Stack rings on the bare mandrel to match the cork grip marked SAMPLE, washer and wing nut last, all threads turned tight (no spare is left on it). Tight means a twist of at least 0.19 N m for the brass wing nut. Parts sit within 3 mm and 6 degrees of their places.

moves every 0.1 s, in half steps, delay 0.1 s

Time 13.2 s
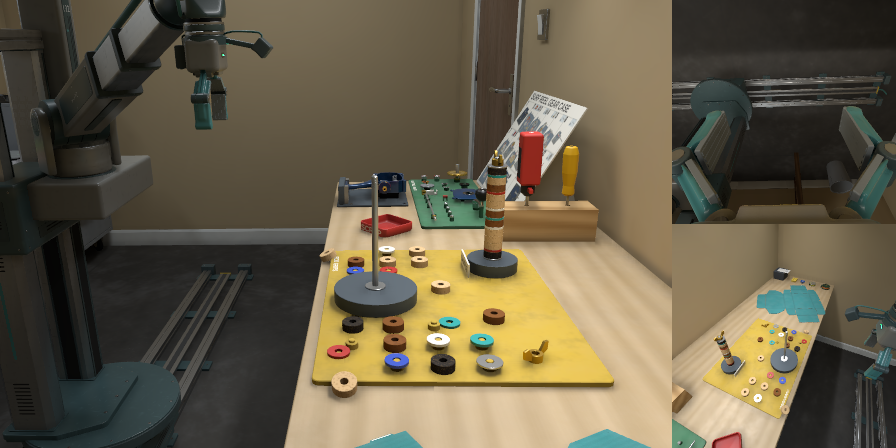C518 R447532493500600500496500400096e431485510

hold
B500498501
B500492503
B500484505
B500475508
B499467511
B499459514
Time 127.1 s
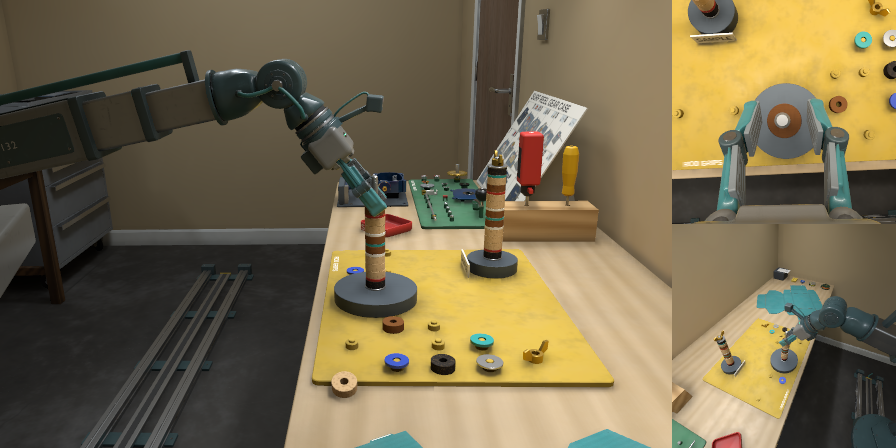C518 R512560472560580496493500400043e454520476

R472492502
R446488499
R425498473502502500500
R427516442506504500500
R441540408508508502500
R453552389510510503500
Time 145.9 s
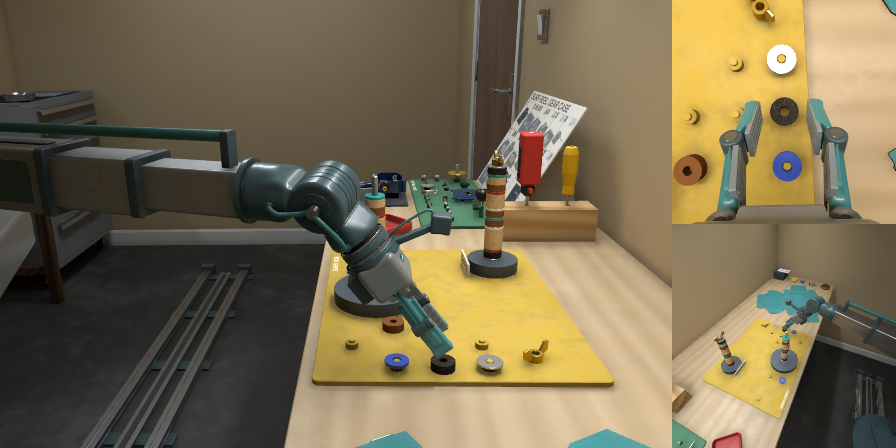C518 R530593419560580496493500400042e472547430

R508538498
R504520500
R502506500
R500500500500500500482
R500500500
hold
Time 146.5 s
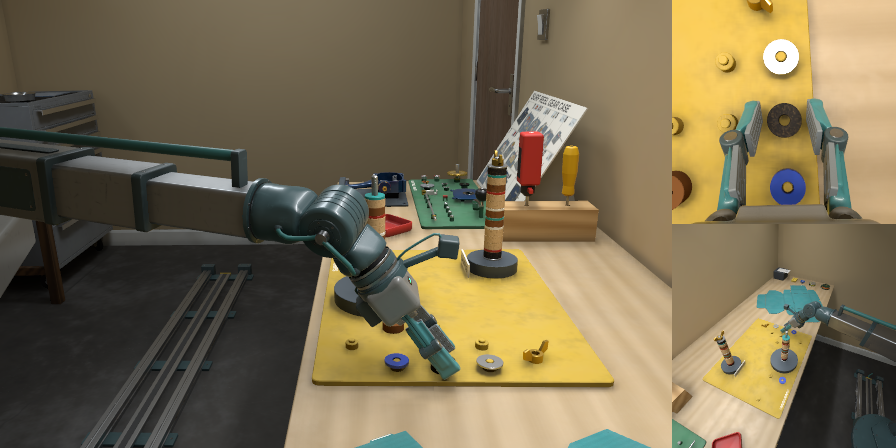C518 R531598419560580496493500400042e473551430

hold
hold
hold
hold
hold
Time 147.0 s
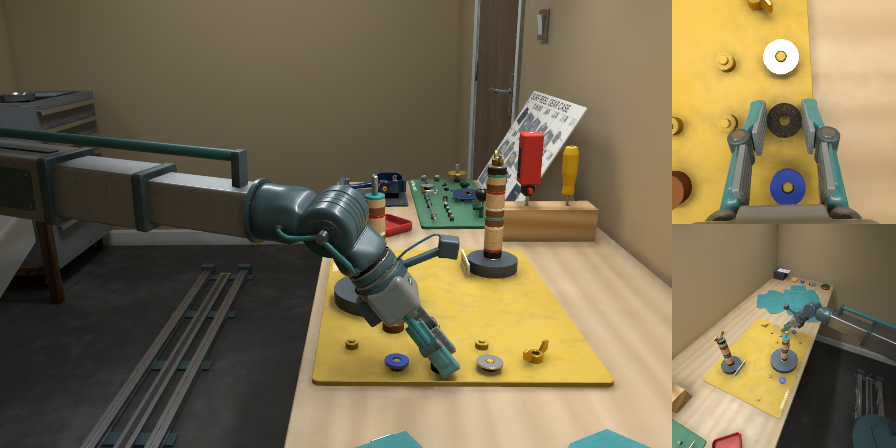C518 R531598419560580496493500400032e473551430

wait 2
R500478502
R497452510
R490422531
R483406557
R477398579
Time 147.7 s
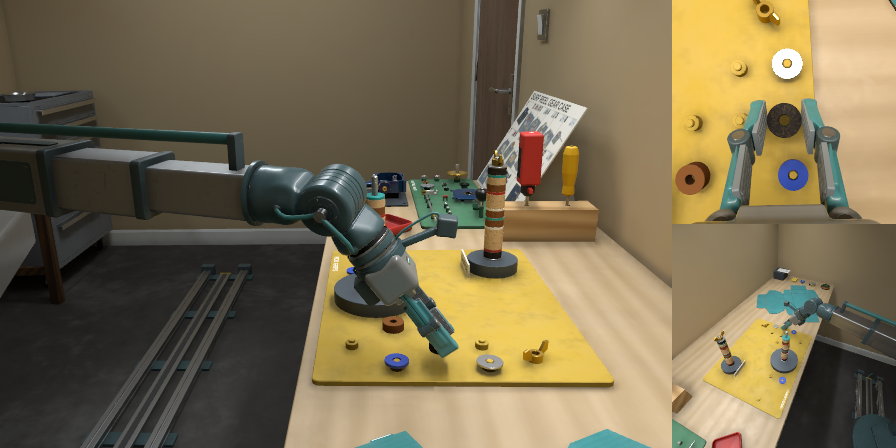C518 R530588423560580496493500400032e472542434

R473396589
R472396593
R472394593
R472394593
R472394593
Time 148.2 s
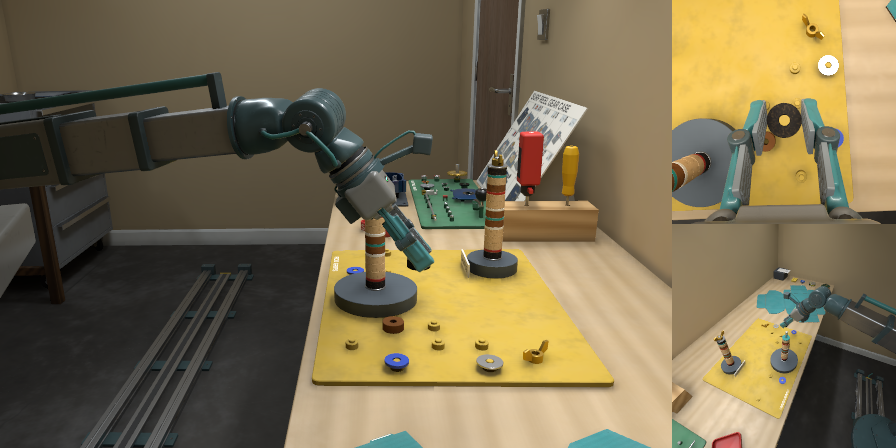C518 R524565442560580495493499400032e466523451

R470398594
R468402598
R464414602
R460430604
R460456592
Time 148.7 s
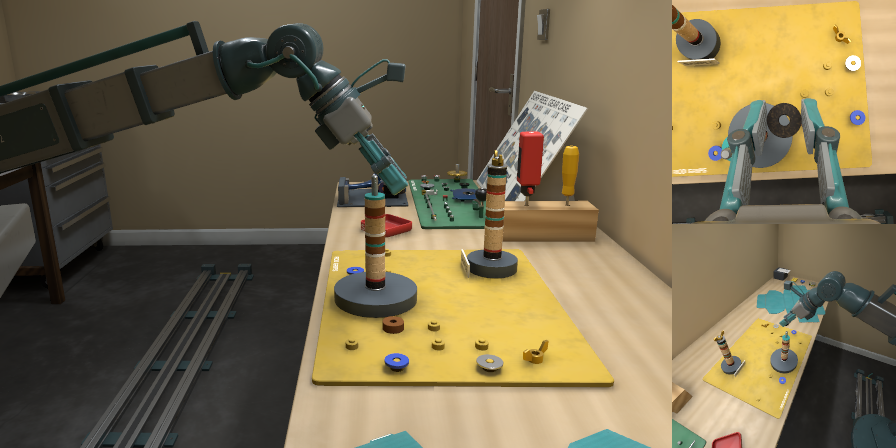C518 R517546462560580495493499400032e459507468

R467476574
R479494543
R491498521
hold
hold
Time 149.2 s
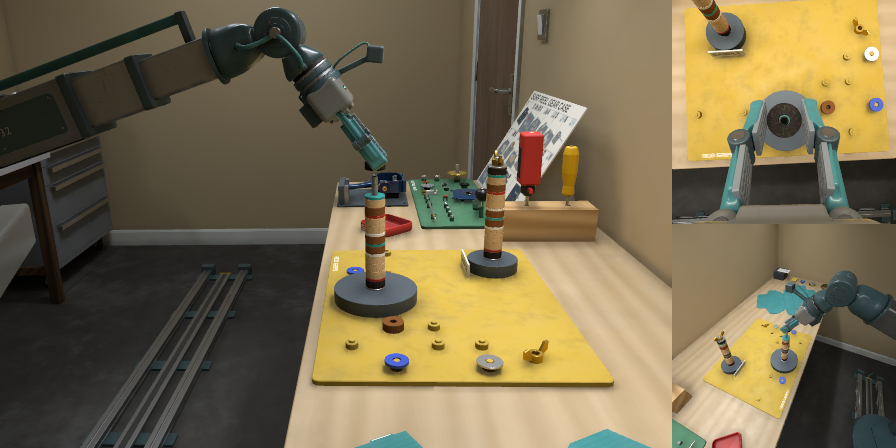C518 R512543472560580495493500400032e454505476

R500500500
hold
R500502498
R500506498
R500510500
R500514500
R500516500
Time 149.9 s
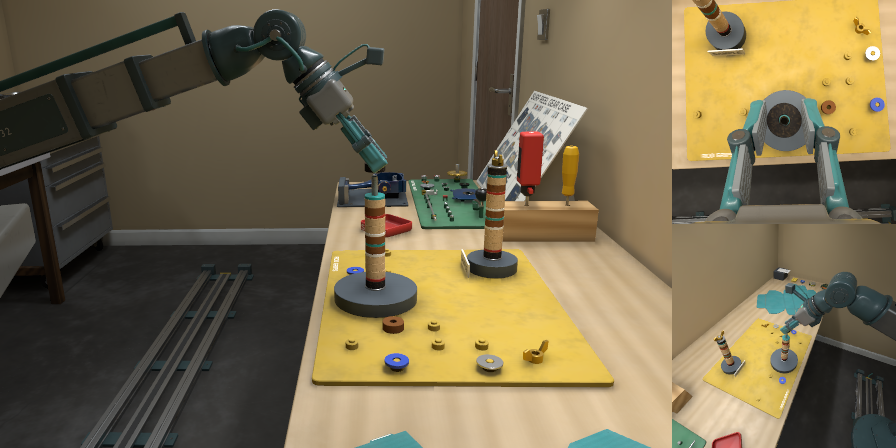C518 R512544472560580496493500400032e454506476

R500516500
R500520500
R500528500
R498536500
R500540500
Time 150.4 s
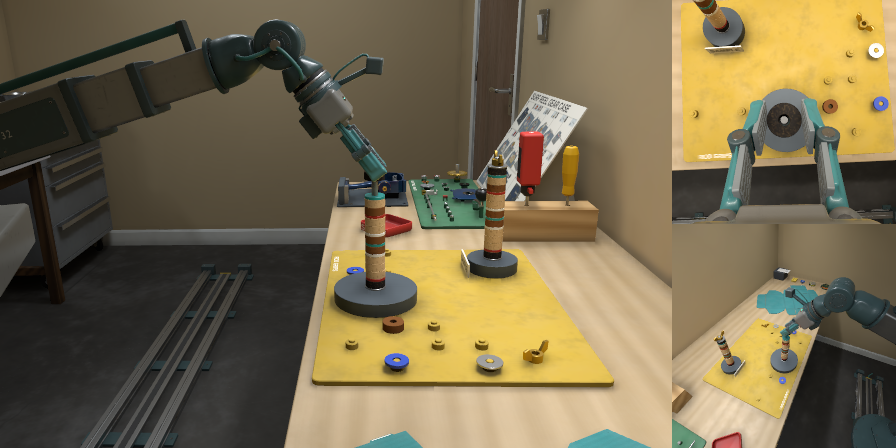C518 R512549472560580496493500400032e454510476

R500528500
R500520500
R500510500500500500512
hold
hold
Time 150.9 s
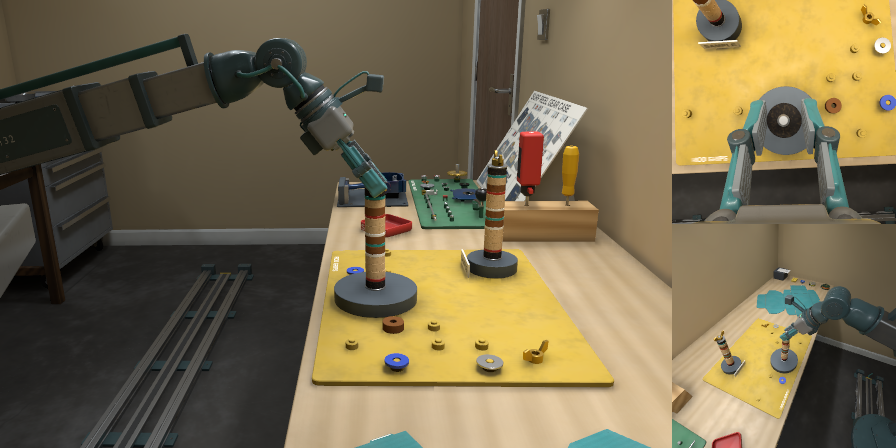C518 R512553472560580496493500400033e454513476

hold
hold
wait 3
R474492502
R450484499
R436476472
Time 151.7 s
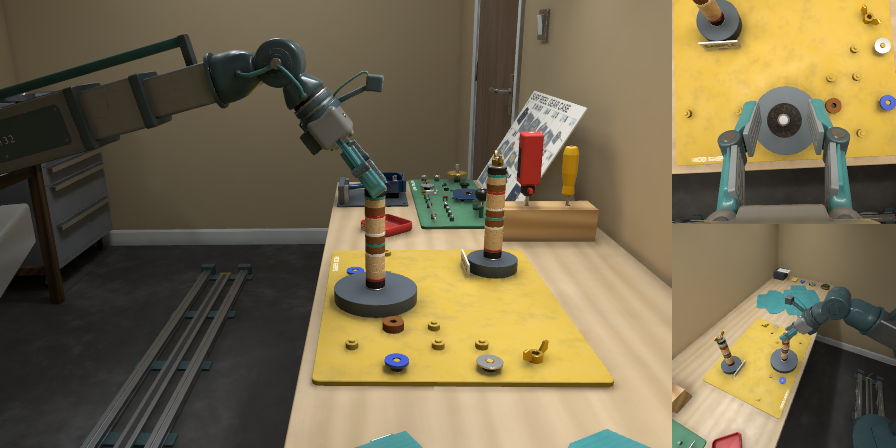C518 R511553472560580496493500400044e451513477

R446478439
R482494405
R515512389
R547538389
R564554396
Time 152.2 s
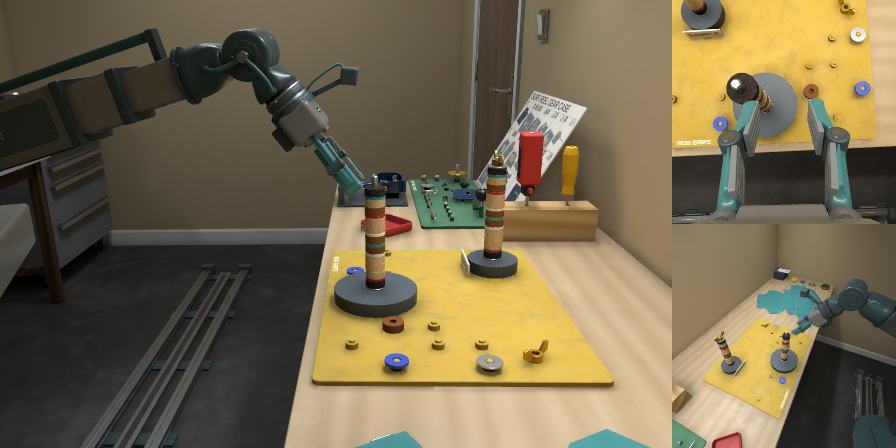C518 R505551457560580496493500400044e448512462

R574568408
R577574416
R579580423
R581582423
R581580425
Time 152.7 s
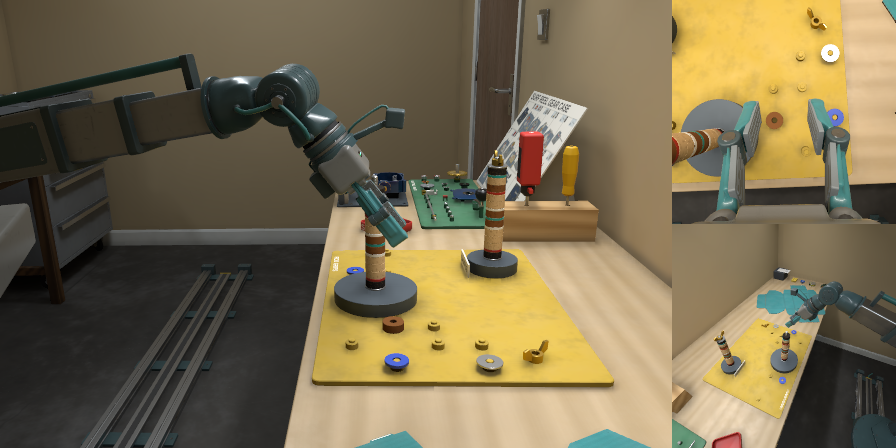C518 R520565438560580496493500400044e464525446

R581580425
R579578427
R576576428
R566564438
R551550455
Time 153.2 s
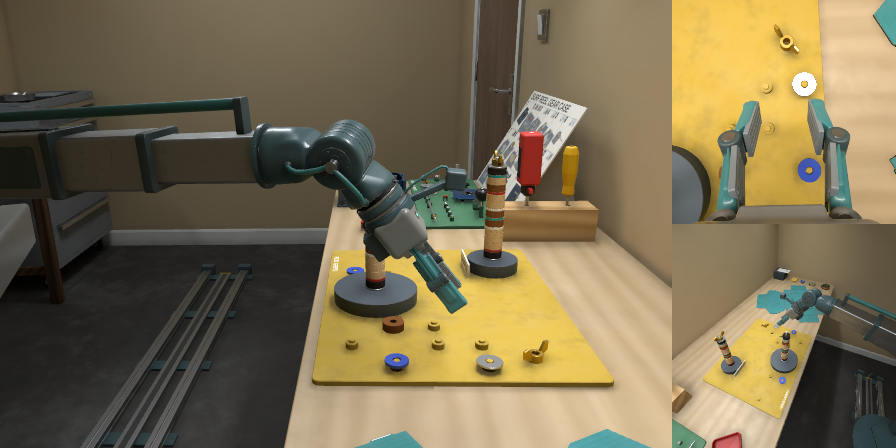C518 R537582423560580496493500400044e481539432

R530530474
hold
hold
hold
R512518499
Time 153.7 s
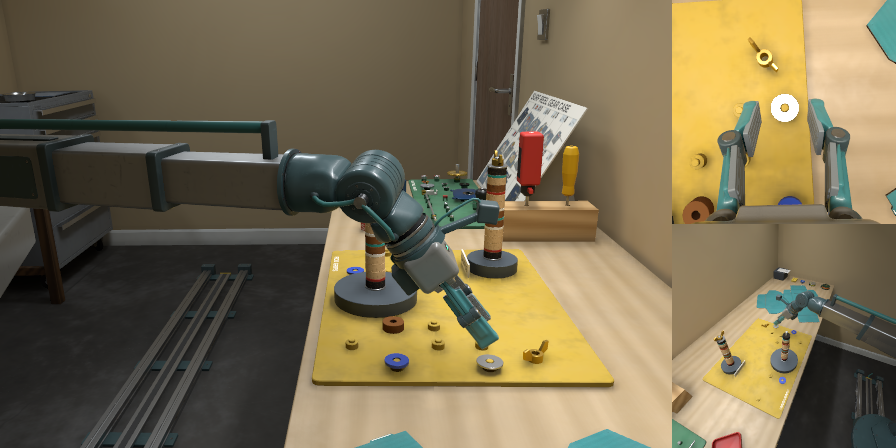C518 R542587418560580496493500400044e484542429

R522538497
R524556497
R518556499
R510538501
R504520500
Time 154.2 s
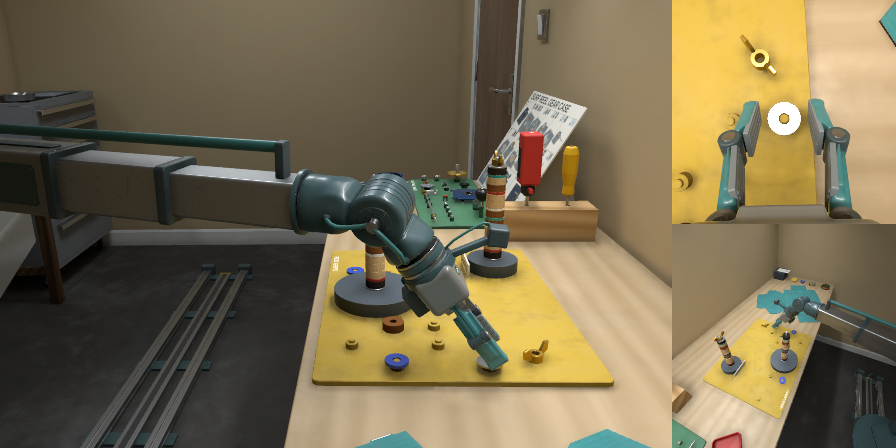C518 R546596418560580496493500400044e488550429

hold
R500502500500500500482
hold
hold
hold
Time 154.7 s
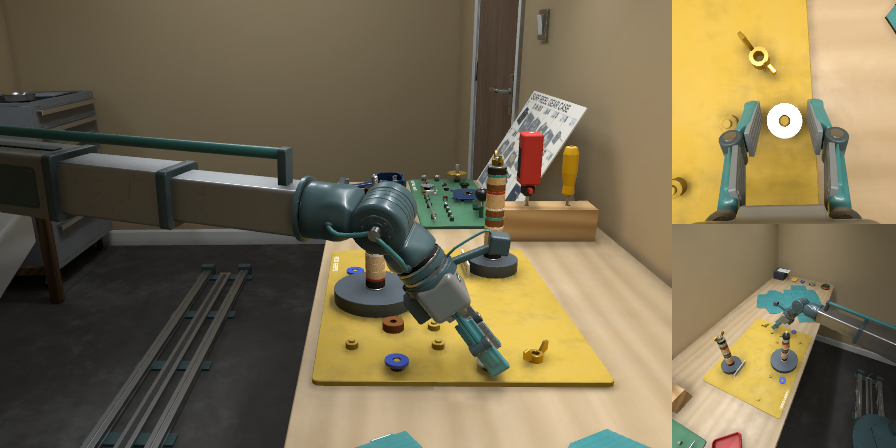C518 R546597418560580496493500400038e488551429

hold
hold
hold
R500500500500500500490
hold
hold
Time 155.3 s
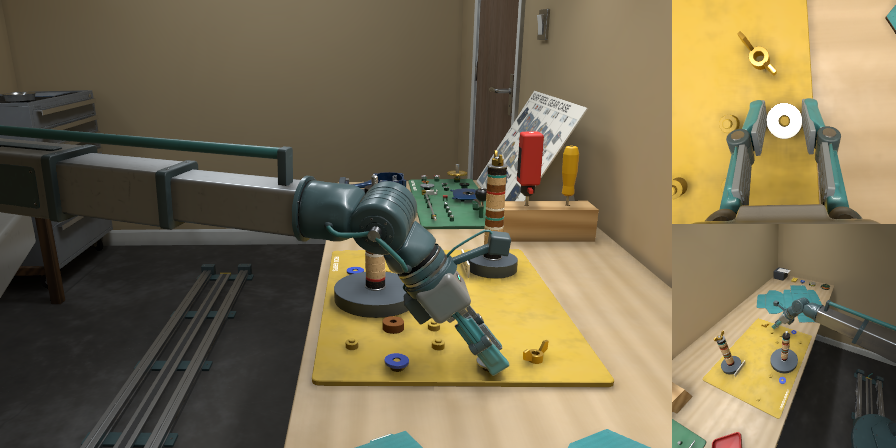C518 R546597418560580496493500400033e488551429

hold
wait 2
R500494500
R498486500
R496462506
R489438515
